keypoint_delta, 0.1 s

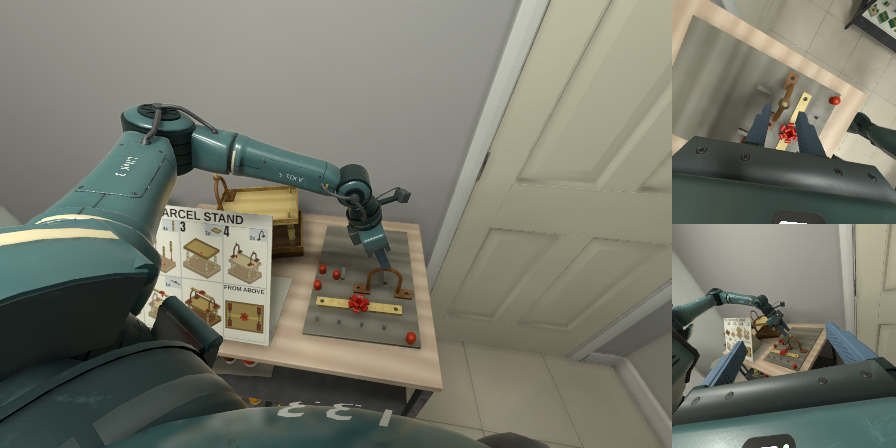R 370 211 43, -49 7 87, 87 12 48, 110. L 106 437 400, 36 93 4, 12 0 -99, 35. Base. Head 34 40. Camera 1411, 0 65 76, 100 0 0

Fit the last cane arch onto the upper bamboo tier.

R500500500 L509523501499500499499500499 B500500500 E499500
